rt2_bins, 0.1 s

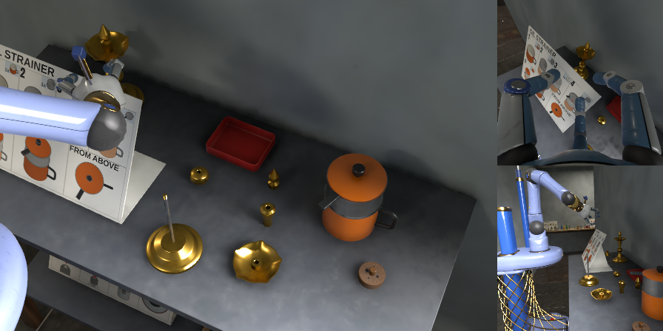R 466 -108 372, 66 58 -47, 50 -81 -31, 54, tips 0 -43 147, 27 16 147, -27 16 147. Base. Camera -218 -765 1296, 54 27 -79, 44 -90 -1

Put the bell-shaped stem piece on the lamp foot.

0 143 142 126 125 138 136 181 128 131 128 128 128 128 128 128 128 128 128 128
